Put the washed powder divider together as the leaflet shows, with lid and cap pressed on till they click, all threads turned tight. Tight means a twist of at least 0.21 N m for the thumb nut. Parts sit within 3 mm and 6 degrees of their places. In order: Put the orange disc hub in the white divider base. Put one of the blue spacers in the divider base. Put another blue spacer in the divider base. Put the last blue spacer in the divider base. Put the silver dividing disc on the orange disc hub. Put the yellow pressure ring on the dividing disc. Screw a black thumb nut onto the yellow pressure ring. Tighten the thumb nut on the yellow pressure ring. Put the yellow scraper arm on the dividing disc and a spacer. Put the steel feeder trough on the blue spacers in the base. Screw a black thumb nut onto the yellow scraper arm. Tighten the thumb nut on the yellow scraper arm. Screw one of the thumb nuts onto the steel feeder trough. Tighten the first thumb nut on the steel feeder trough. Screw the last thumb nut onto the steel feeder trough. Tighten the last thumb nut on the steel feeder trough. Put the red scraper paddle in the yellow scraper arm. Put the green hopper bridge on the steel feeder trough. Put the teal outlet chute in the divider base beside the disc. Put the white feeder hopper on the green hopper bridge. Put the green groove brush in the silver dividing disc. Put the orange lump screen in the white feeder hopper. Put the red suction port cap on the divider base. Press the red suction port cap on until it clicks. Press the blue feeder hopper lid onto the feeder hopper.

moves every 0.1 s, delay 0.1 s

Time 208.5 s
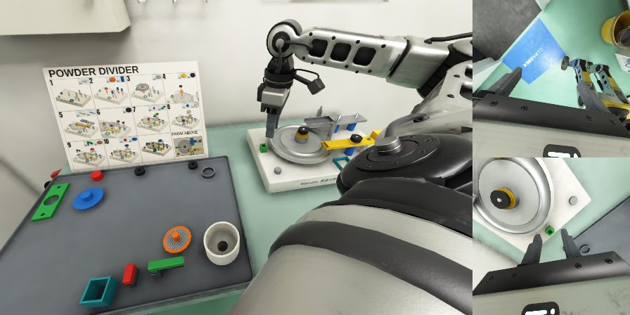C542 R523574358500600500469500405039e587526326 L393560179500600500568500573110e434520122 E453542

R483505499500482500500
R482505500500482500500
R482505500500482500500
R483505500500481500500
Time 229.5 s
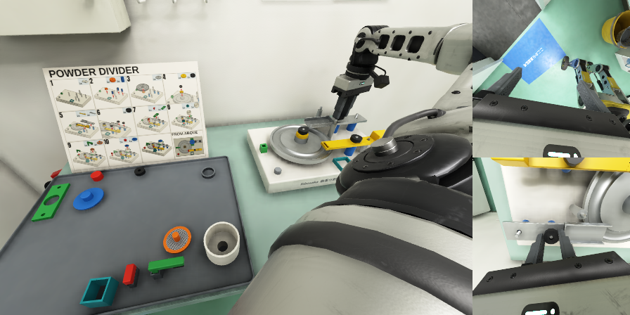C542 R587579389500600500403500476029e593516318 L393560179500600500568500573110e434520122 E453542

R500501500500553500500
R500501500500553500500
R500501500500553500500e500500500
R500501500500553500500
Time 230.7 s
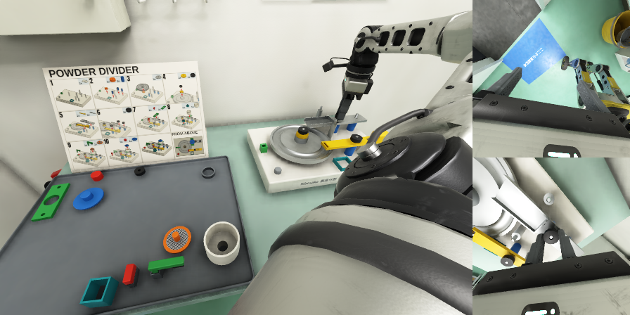C542 R587579389500600500555500583029e591511318 L393560179500600500568500573110e434520122 E453542

R500501500500552500500
R500501500500537500500e499499501
R500501500499516500500
hold
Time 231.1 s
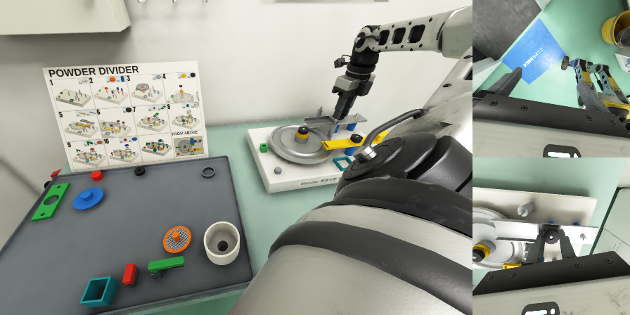C542 R587579389500600500590500544029e590510318 L393559179500600500568500573110e434520122 E453542

hold
R500501500500499500510
R500501500500500500508
R500500500500500500500
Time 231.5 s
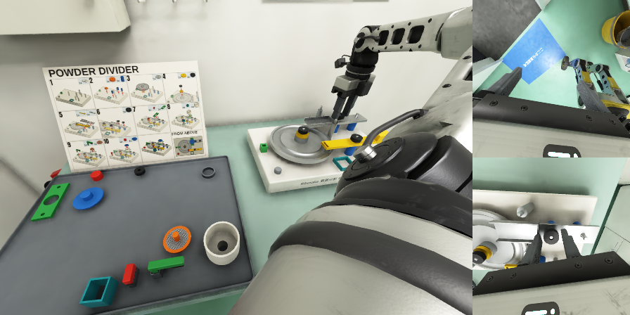C542 R587579389500600500590500544037e590510318 L393559179500600500568500573110e434520122 E453542

hold
R500499500500493500500
R500499500500473500500
R500500500500456500500
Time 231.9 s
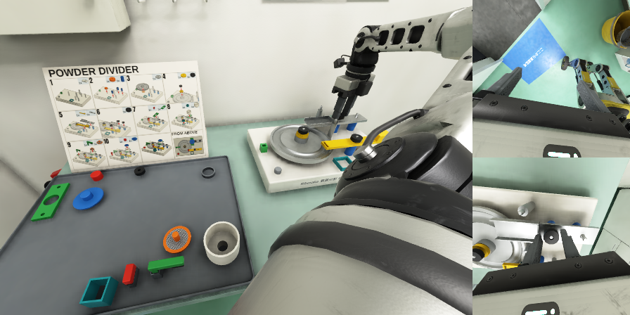C542 R587579389500600500581500559037e591510318 L393559179500600500568500573110e434520122 E453542

R500501500500449500500
R500500500500447500500
R500500500500447500500
R500500500500447500500
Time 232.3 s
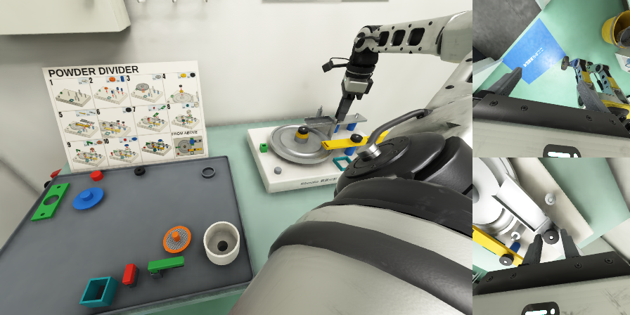C542 R587579389500600500515500599037e591512318 L393559179500600500568500573110e434520122 E453542

R500500500500447500500
R500500500500447500500e503506499
R500500500500447500500
R500500500500447500500
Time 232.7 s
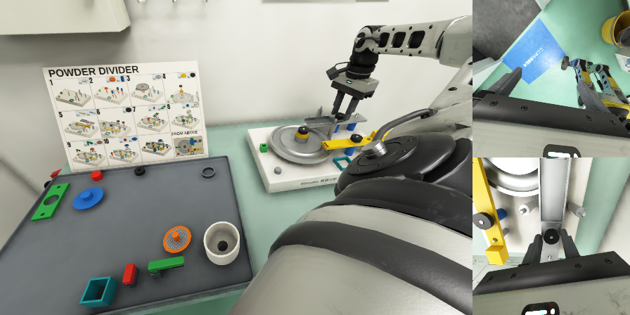C542 R587579389500600500440500580037e592514318 L393559179500600500568500573110e434520122 E453542

R500500500500448500500
R500500500500448500500
R501500500500447500500
R500500500500447500500
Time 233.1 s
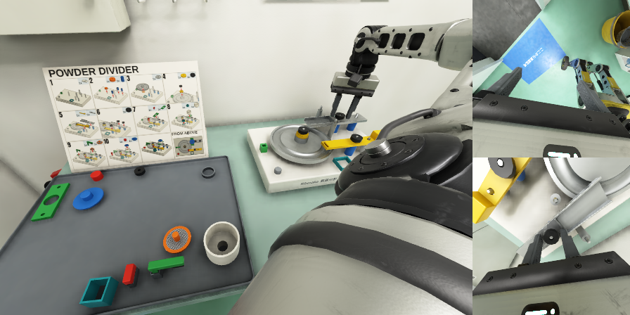C542 R587579389500600500401500513037e593515318 L393559179500600500568500573110e434520122 E453542

R500500501500447500500
R500500500500447500500e502506500
R500500500500447500500
R500500500500447500500
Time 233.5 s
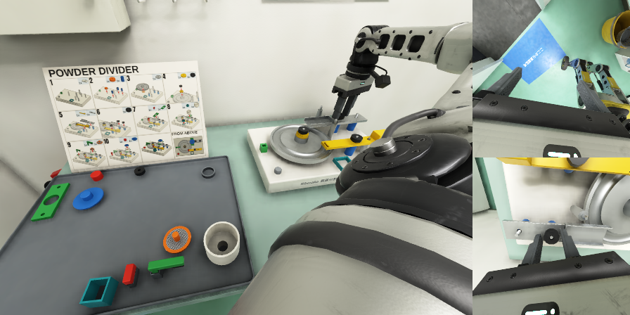C542 R587579389500600500422500438037e594517317 L393559179500600500568500573110e434520122 E453542

R500500500500448500500
R499500500500448500500
R500500500500447500500
R500500500499447500500
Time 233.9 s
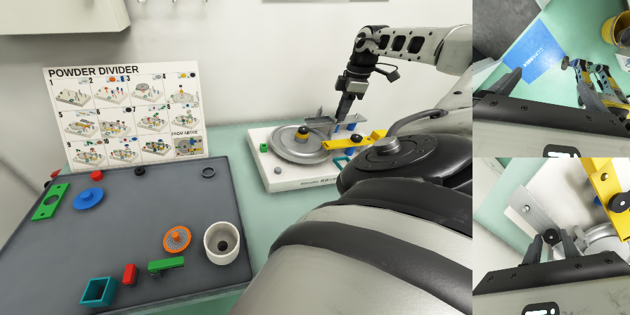C542 R587579389500600500490500401037e594517317 L393559179500600500568500573110e434520122 E453542

R500500500499447500500
R500500500500447500500
R500500500500447500500e502506499
R500500500500447500500
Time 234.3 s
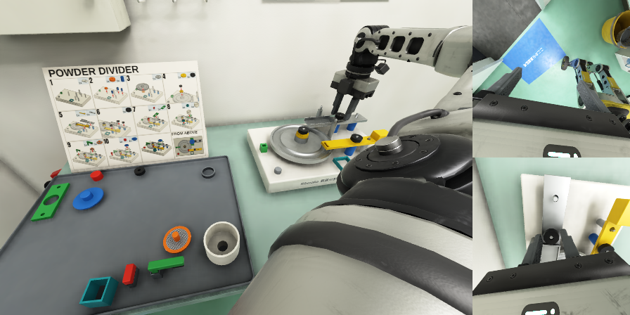C542 R587579389500600500564500424037e594519317 L393560179500600500568500573110e434520122 E453542

R500500500500448500500
R501500500500454500500
R500500500500474500500
R500501500500492500500
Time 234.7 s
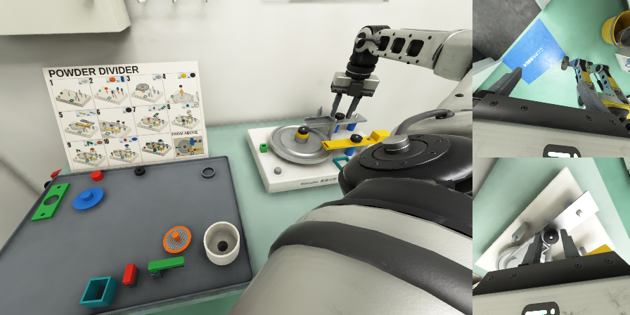C542 R587579389500600500597500475037e594520317 L393560179500600500568500573110e434520122 E453542

hold
R500500500500500500479
hold
hold
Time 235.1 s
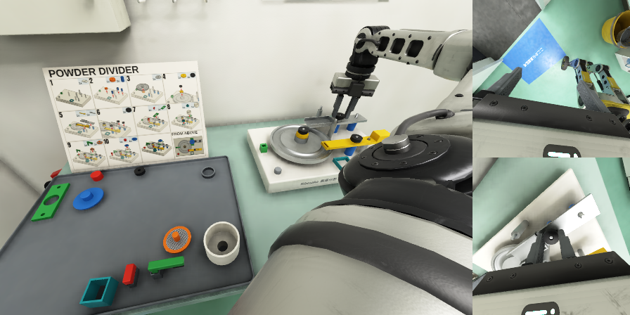C542 R587579389500600500597500476028e594520317 L393560179500600500568500573110e434520122 E453542

hold
R500499500500507500500
R500499500500527500500
R500500500500544500500
R500500500500551500500
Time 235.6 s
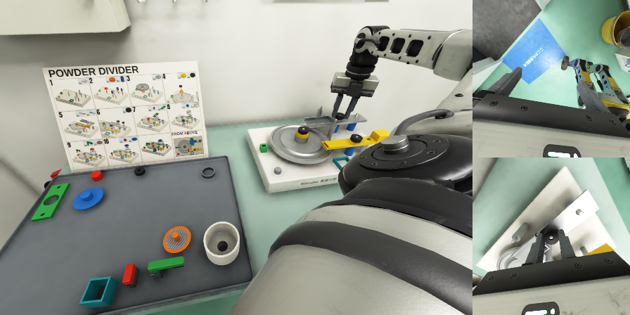C542 R587579389500600500587500451028e594519317 L393560179500600500568500573110e434520122 E453542

R500500500500553500500
R500500500500553500500
R500500500500553500500e500500500
R500500500500553500500
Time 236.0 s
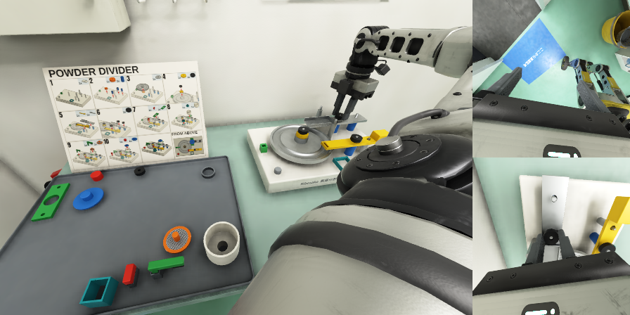C542 R587579389500600500527500404028e594518318 L393560179500600500568500573110e434520122 E453542

R500500500500553500500
R500500500500553500500
R500500500500553500500
R500500500500553500500e500500500
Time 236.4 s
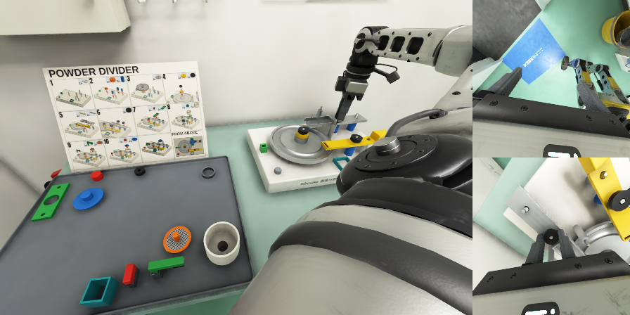C542 R587579389500600500449500414028e593517318 L393560179500600500568500573110e434520122 E453542

R500500500500553500500
R500500500500553500500
R500500500500552500500
R500500500500552500500
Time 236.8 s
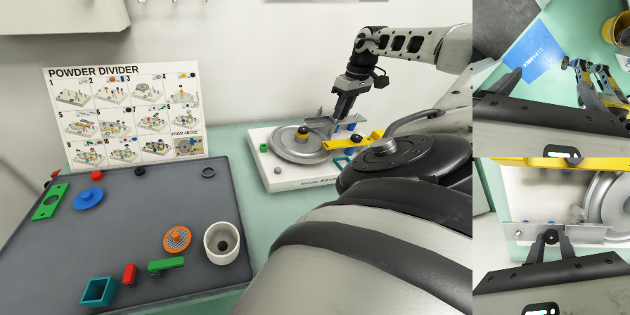C542 R587579389500600500403500476028e593516318 L393560179500600500568500573110e434520122 E453542

R500500500500553500500
R500500500500553500500e500499500
R500500500500553500500
R500500500500553499500
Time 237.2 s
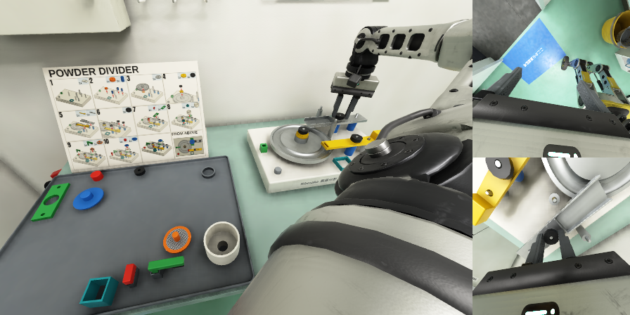C542 R587579389500600500415500552028e593515318 L393560179500600500568500573110e434520122 E453542

R500500500500553499500
R500500500500553500500
R500500500500553500500
R500500500500553500500e499499501
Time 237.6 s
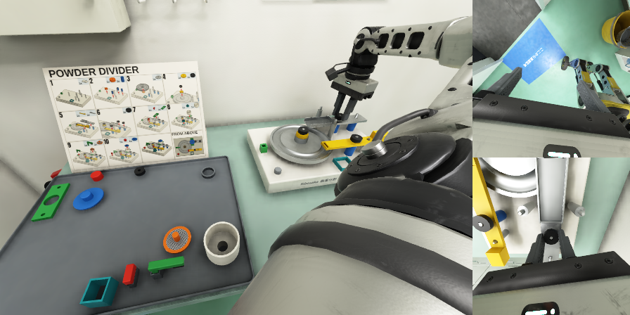C542 R587579389500600500478500598028e592513318 L393560179500600500568500573110e434520122 E453542

R500500500500553500500
R500500500500553500500
R500500500500553500500
R500500500500553500500
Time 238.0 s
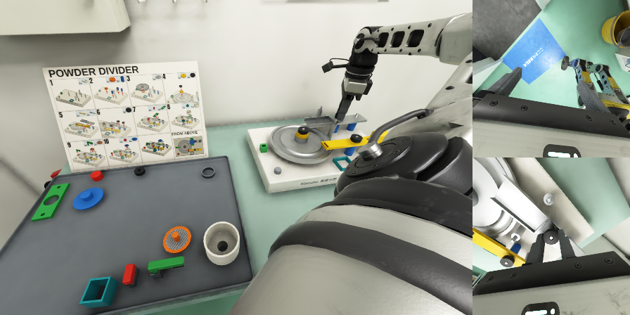C542 R587579389500600500555500584028e591511318 L393560179500600500568500573110e434520122 E453542

R500500500500546500500
R500500500500526500500
hold
R500500500500501500500
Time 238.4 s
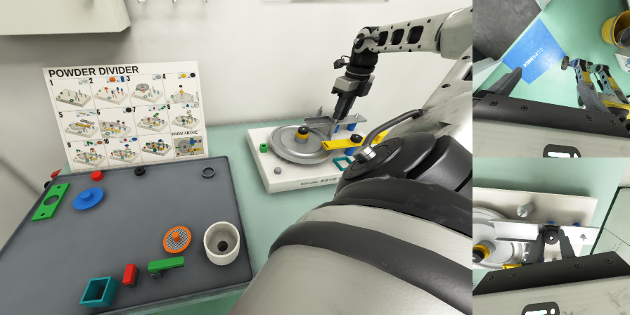C542 R587579389500600500590500544028e590510319 L393560179500600500568500573110e434520122 E453542

hold
R500500500500500500510
R500500500500500500508
hold
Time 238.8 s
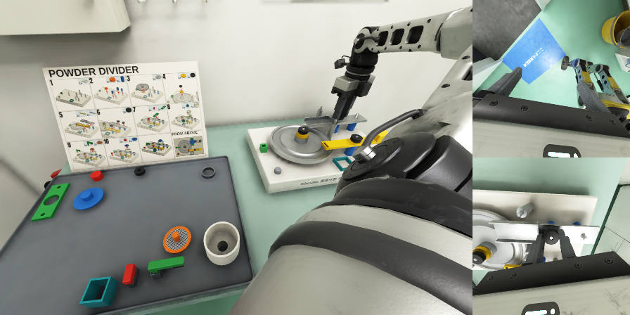C542 R587579389500600500590500544038e590510319 L393560179500600500568500573110e434520122 E453542

hold
R500500500500493500500
R500500500500473500500
R500500500500456500500e504507498
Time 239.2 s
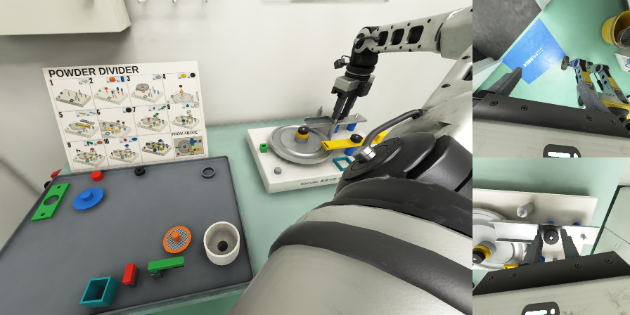C542 R587579389500600500585500552036e590510319 L393560179500600500568500573110e434520122 E453542

R500500500500449500500
R500500500500447500500
R500500500500447500500
R500500500500447500500
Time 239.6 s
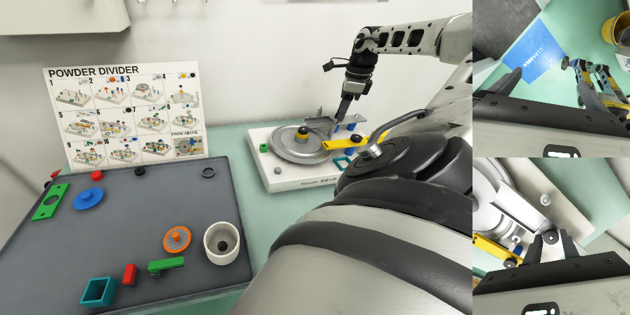C542 R587579389500600500525500597036e592513318 L393560179500600500568500573110e434520122 E453542

R500500500500448500500
R500500500500448500500
R500500500500447500500
R500500500500447500500e503507499
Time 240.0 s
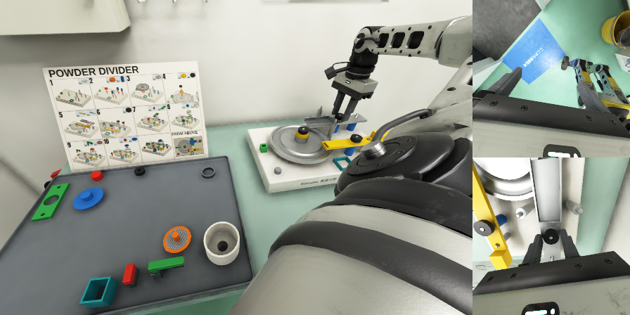C542 R587579389500600500448500586036e592514318 L393560179500600500568500573110e434520122 E453542

R500500500500447500500
R500500500500447500500
R500500500500448500500
R500500500500448500500
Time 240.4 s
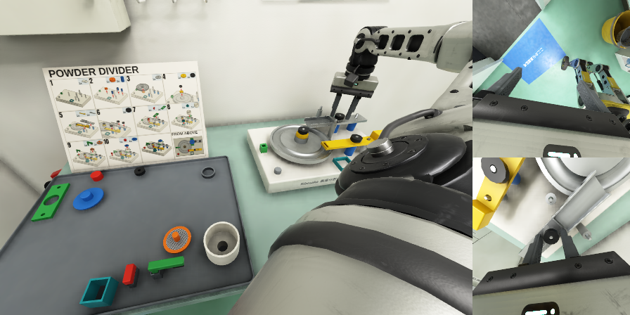C542 R587579389500600500403500523036e593516318 L393560179500600500568500573110e434520122 E453542

R500500500500447500500
R500500500500447500500
R500500500500447500500
R500500500500447500500
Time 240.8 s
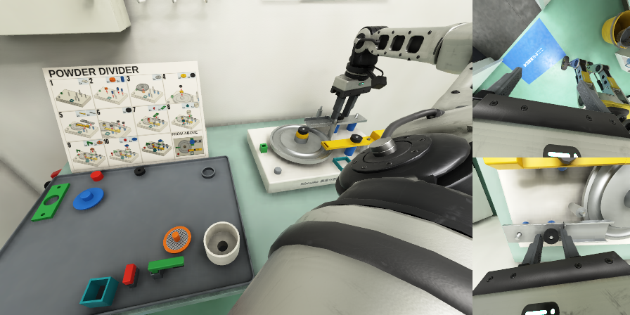C542 R587579389500600500416500446036e593517318 L393560179500600500568500573110e434520122 E453542

R500500500500447500500e502506500
R500500500500448500500
R500499500500448500500
R501499499499447500500
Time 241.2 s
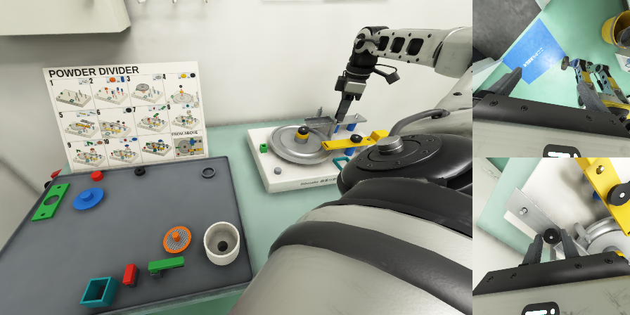C542 R587579389500600500479500402036e594518317 L393560179500600500568500573110e434520122 E453542

R500500500499447500500
R500500501500447500500
R500500500500447500500
R500500500500448500500
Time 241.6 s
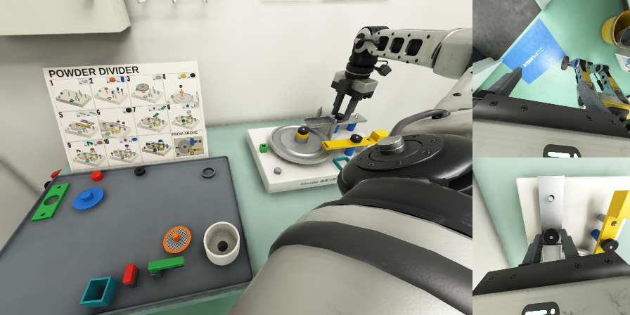C542 R587579389500600500556500417036e594519317 L393560179500600500568500573110e434520122 E453542

R500500500500448500500
R500500500500454500500e501504500
R500500500500473500500
hold
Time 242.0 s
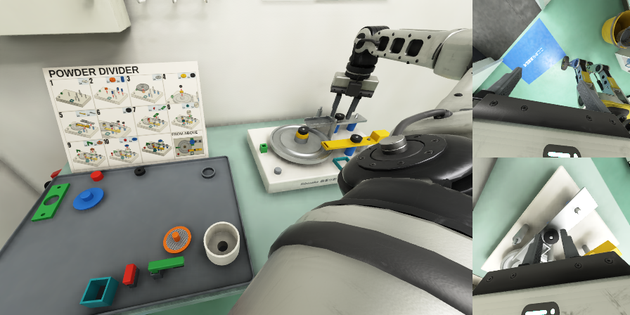C542 R587579389500600500596500473036e594520317 L393560179500600500568500573110e434521122 E453542

hold
R500500500500500500480
hold
hold
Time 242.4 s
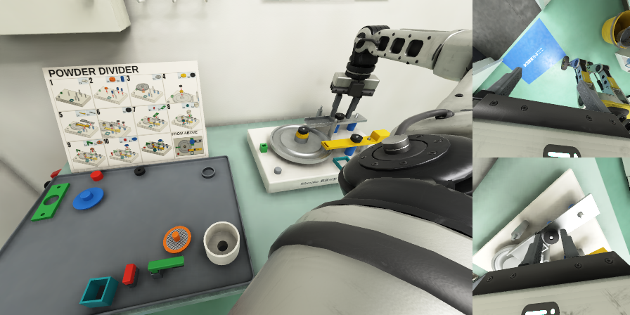C542 R587579389500600500597500476027e594520317 L393559179500600500568500573110e434520122 E453542

hold
R500500500500507500500
R500500500500527500500
R500500500500545500500
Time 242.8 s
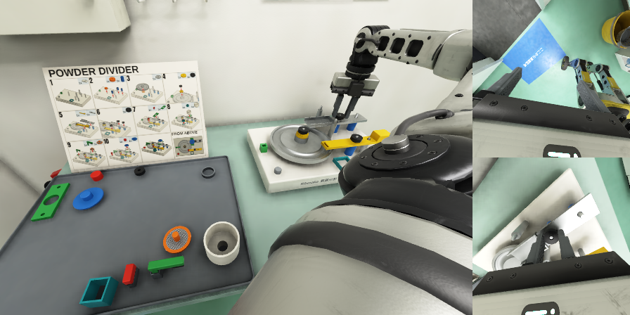C542 R587579389500600500594500467027e594519317 L393559179500600500568500573110e434520122 E453542

R500500500500552500500
R500500500500553500500
R500500500500553500500
R500500500500553500500e500500500
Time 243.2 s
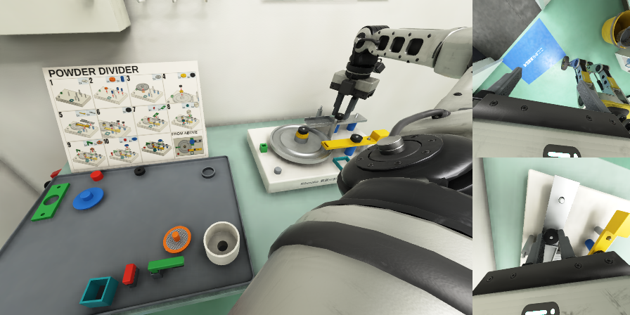C542 R587579389500600500544500410027e594518318 L393559179500600500568500573110e434520122 E453542

R500500500500553500500
R500500500500552500500
R500500500500552500500
R500500500500553500500
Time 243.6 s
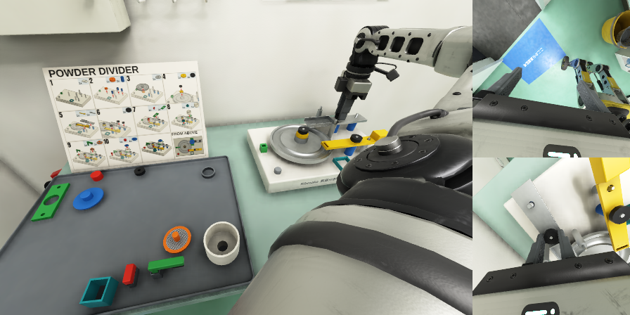C542 R587579389500600500467500405027e594517318 L393560179500600500568500573110e434520122 E453542

R500500500500553500500e500500500
R500500500500553500500
R500500500500553499500
R500500500500553499500
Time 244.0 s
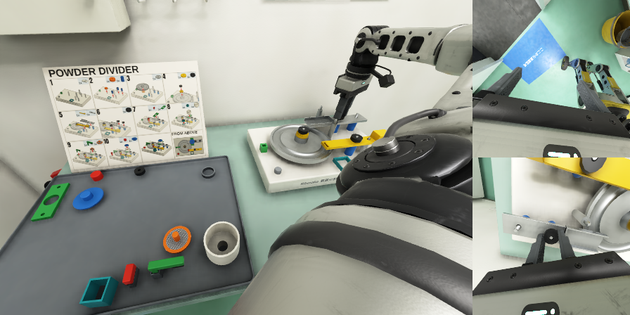C542 R587579389500600500409500458027e593517318 L393559179500600500568500573110e434520122 E453542

R500500500500553499500
R500500500500553499500
R500500500500553499500e500499500
R500500500500553499500
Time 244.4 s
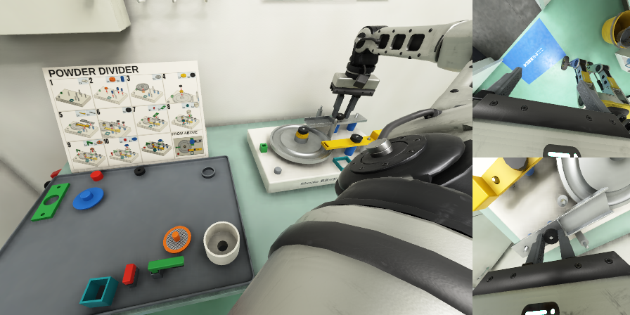C542 R587579389500600500407500536027e593515318 L393559179500600500568500573110e434520122 E453542

R500500500500553499500
R500500500500553499500
R500500500500552500500
R500500500500552500500
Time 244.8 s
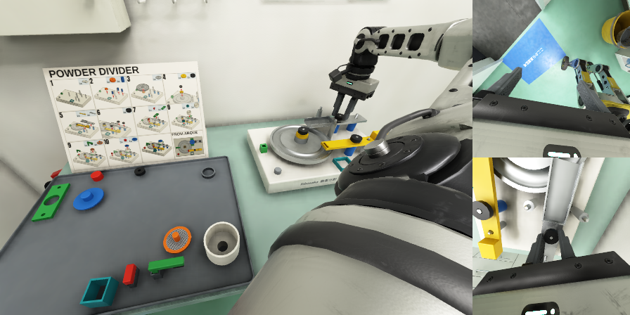C542 R587579389500600500460500592027e592514318 L393560179500600500568500573110e434520122 E453542

R500500500500553500500
R500500500500553500500e499499501
R500500500500553500500
R500500500500553500500
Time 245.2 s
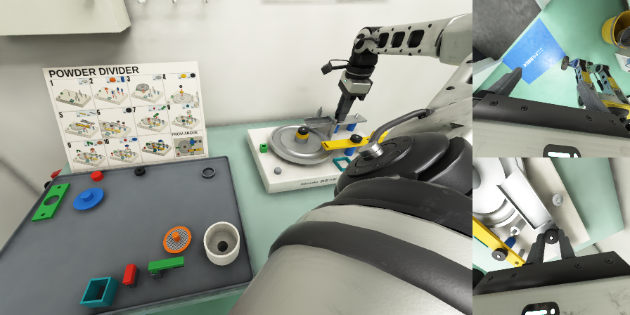C542 R587579389500600500538500593027e592512318 L393560179500600500568500573110e434520122 E453542

R500500500500553500500
R500500500500546500500
R500500500500526500500
R500500500500509500500
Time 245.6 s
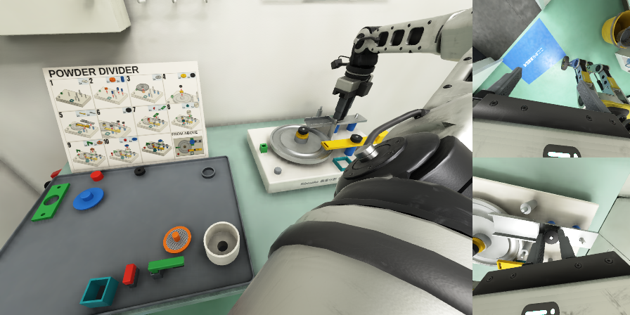C542 R587579389500600500589500546027e590510318 L393560179500600500568500573110e434520122 E453542

hold
hold
R500500500500499500510
R500500500500499500509
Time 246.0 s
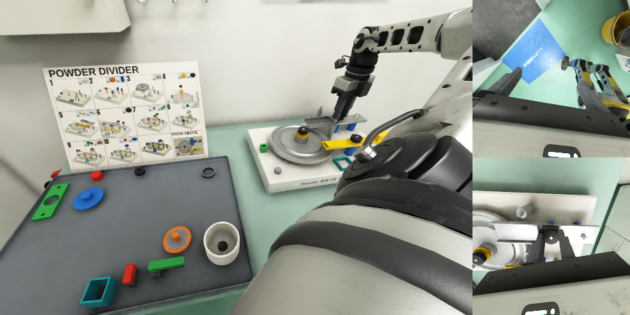C542 R587579389500600500590500543032e590510318 L393560179500600500568500573110e434520122 E453542

R500500500500500500500
hold
R500500500500494500500
R500500500500474500500
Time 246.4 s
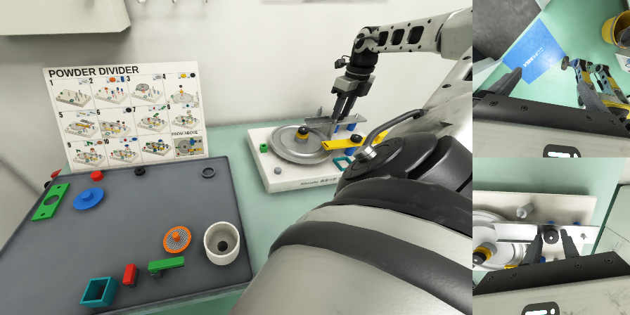C542 R587579389500600500590500544036e590510318 L393560179500600500568500573110e434520122 E453542

R500500500500456500500
R500500500500450500500
R500500500500449500500e504508499
R500500500500449500500
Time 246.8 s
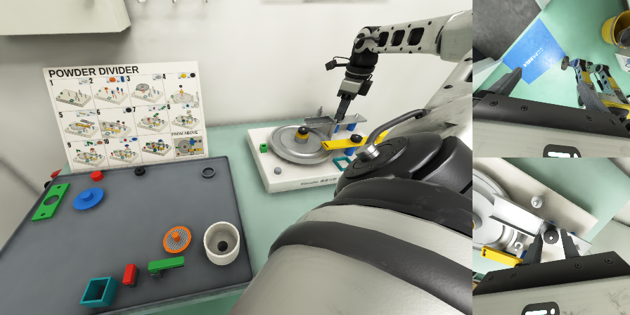C542 R587579389500600500546500589036e592512318 L393560179500600500568500573110e434520122 E453542

R500501500500449500500
R500501500500448500500
R500500500500448500500
R500499500500449500500
